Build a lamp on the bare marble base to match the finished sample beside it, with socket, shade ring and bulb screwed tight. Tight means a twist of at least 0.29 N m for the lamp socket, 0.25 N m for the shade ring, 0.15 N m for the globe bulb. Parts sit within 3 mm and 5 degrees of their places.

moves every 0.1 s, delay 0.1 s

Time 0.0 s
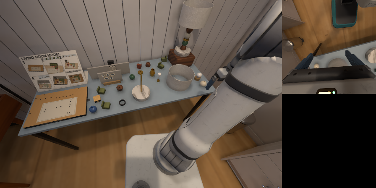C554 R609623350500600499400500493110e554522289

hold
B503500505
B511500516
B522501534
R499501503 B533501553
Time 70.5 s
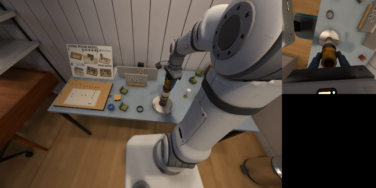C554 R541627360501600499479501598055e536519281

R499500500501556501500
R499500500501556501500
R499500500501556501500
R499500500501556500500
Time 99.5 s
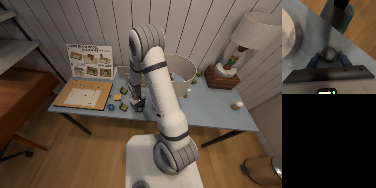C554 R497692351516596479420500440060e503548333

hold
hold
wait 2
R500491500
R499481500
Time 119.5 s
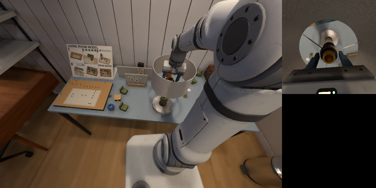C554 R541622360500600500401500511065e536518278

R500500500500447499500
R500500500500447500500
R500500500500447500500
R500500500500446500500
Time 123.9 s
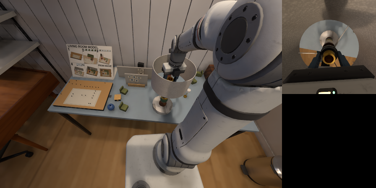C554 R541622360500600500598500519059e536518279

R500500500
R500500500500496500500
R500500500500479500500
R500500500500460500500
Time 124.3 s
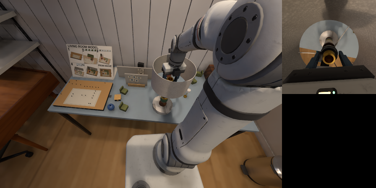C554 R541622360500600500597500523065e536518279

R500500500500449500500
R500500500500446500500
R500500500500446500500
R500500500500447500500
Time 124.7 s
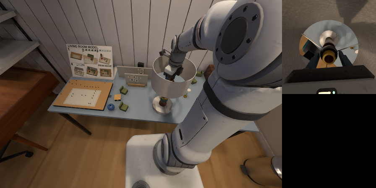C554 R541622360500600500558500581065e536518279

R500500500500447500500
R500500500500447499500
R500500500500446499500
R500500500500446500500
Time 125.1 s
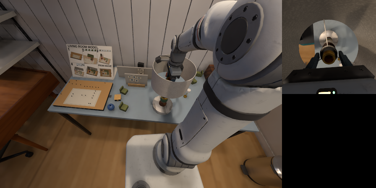C554 R541623360501600500487500599065e536518279

R500500500500447500500
R500500500500447500500
R500499500500446500500
R500499500500446500500
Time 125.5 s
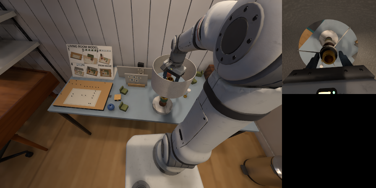C554 R541623360500600500422500563065e536518279

R500500500500447499500
R500500500500447499500
R500500500500447500500
R500500500500447500500
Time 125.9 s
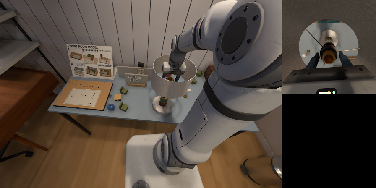C554 R541622360500600500400500492065e536518279

R500500500500446500500
R500500500500446499500
R501500500500447499500
R500500499500447500500
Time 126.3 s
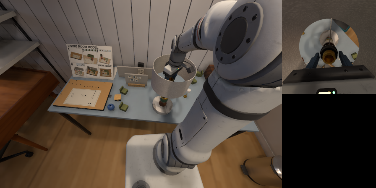C554 R541623360500600500433500426065e536518279

R500499499500447500500
R500499500500449500500
R500500500501459500500
R500500500500473500474
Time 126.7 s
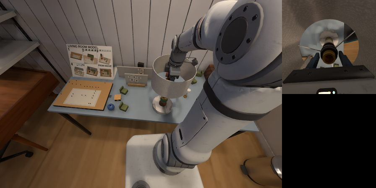C554 R541622360500600500499500400065e536518279

R500500500500487500500
R500500500500497500500
R500500500500503500500
R500500500500508500500
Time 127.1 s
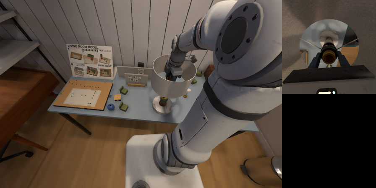C554 R541622360499600500516500401055e536518279

R500500500500523500500
R500500500500539500500
R500500500500550500500
R500500500500554500500
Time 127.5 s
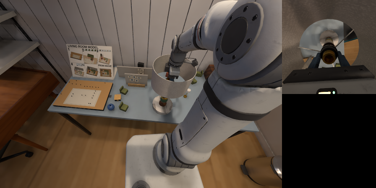C554 R541622360500600500477500403055e536518279

R500500500500555500500
R500500500500556500500
R500500500500556501500
R500500500500556501500
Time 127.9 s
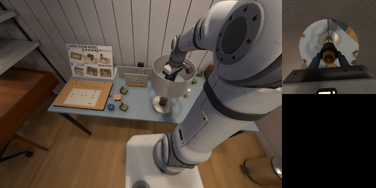C554 R541623360500600500415500447055e536518279

R500500500500556501500
R500500500500556501500
R500500500500556501500
R500500500500556501500
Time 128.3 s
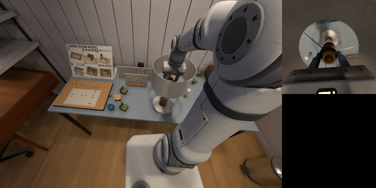C554 R541623360501600500403501523055e536518279

R500500500501556501500
R500500500501556501500
R500500500501556501500
R500500500501556501500
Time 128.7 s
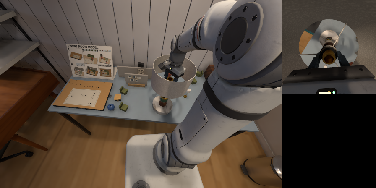C554 R541623360501600500448501586055e536518279

R500500500501556501500
R500500500501555501500
R500500500501549501500
R500500500501540501500
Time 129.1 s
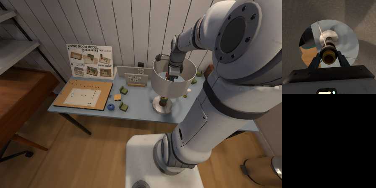C554 R541623360501600499523501597055e536518279

R500500500501530500500
R500500500501521500500
R500500500501513500500
R500500500501508500500
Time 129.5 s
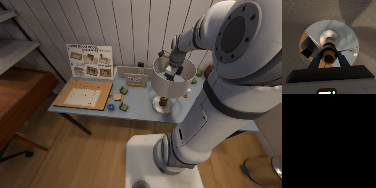C554 R541623360500600499558501581055e536518279

hold
hold
R500500500501502499513
hold
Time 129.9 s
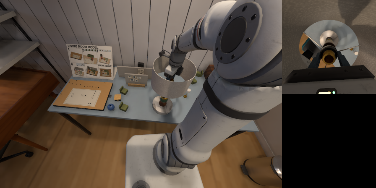C554 R541623360500600499561501579055e536518279

hold
hold
R500500500500500500500
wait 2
R500491500
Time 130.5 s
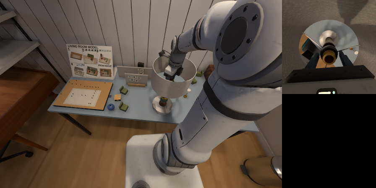C554 R541623360500600500562500578068e536518279

R500480500
R500463500
R501449500
R505438500
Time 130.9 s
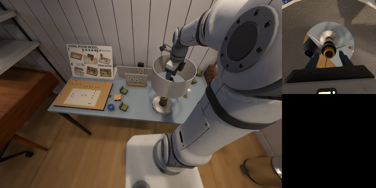C554 R541612360500600500562500578068e536518275

R511434499500499500500
R525436499500493500500
R539444499499487500500
R554459499499481500500
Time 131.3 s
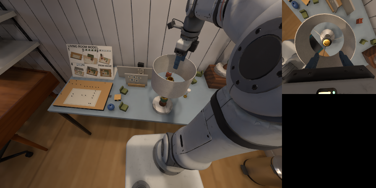C554 R548586360500600501557499582068e535518268

R564477499499477499500
R569497498500474499500
R570514498500472499500
R567528498500471499500
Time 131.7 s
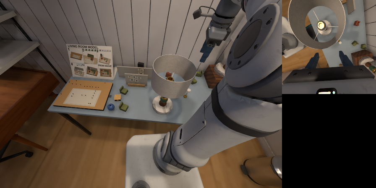C554 R573579360500600501528500596068e537518273

R564537499499470499500
R561542498499469499500
R560544499500467499500
R560544498500466499500
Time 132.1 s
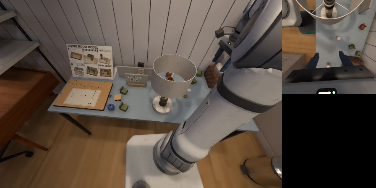C554 R599593359499600500486500599068e545519283

R560544498500466498500
R560545498500466498500
R559545498500466499500
R559545498500467499500
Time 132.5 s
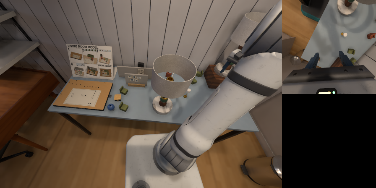C554 R622611359500600500442499581068e559524294

R560545498500467499500
R560544498500467499500
R560545498500467499500
R559545498500469498500
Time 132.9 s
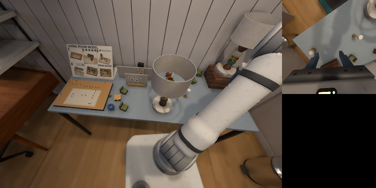C554 R646628359499600500412499547068e577534303

R559545498500470499500
R559545498500471499500
R558546498500473499500
R552544498500477499500
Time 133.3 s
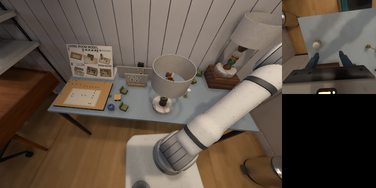C554 R670646359499600500400499507068e596550310

R545541498500480499500
R534538498500484499500
R524534498500488499500
R512525499
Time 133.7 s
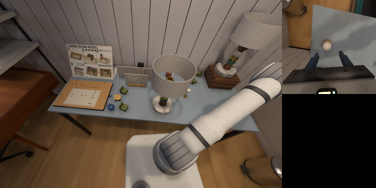C554 R686661358499600500402499481068e610569313

R505517500
R501508500
hold
hold
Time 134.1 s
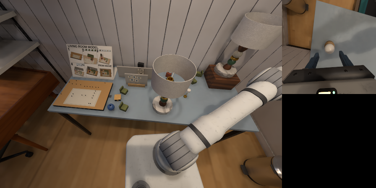C554 R688667358500600500403500478068e614575314

hold
R499509500
R498518500500499500500
R498526500
R499527500
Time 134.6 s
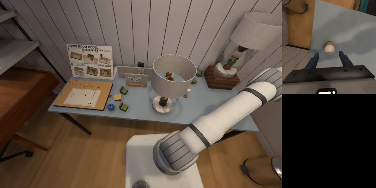C554 R688671358500600500403500477068e614576315

R499525499
R500520500500500500466
R500514500
R500509500
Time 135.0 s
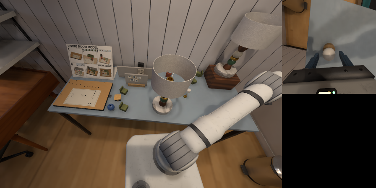C554 R687681358500600500403499477068e616581316

R500503500
hold
R500500500
hold
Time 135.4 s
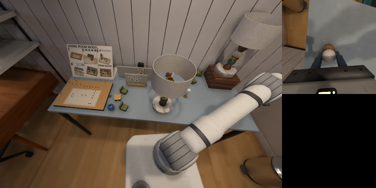C554 R687683358500600500403500477043e616582316

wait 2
R500491500
R500480500
R500462500
R499449500
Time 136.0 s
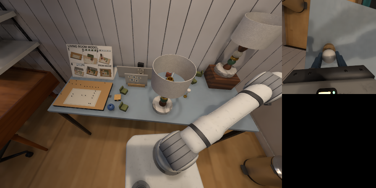C554 R687680358500600500403500477043e615580316

R496437500
R490432500500499500500
R480432500500495500500
R470436501500490500500
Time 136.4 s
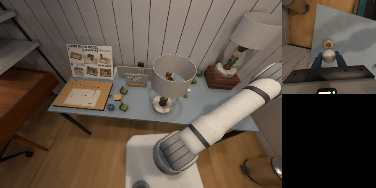C554 R686656358500600500403500477043e610568313

R458443501500483500500
R450450501500479500500
R443455501500476501500
R441458502499474501500
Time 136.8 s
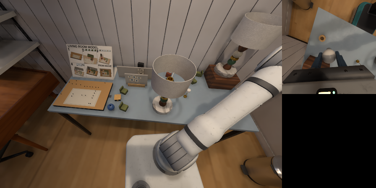C554 R670632358501600501410501457043e595548308

R440460502499472501500
R440460502499471500500
R440460501500470500500
R440460501500469501500
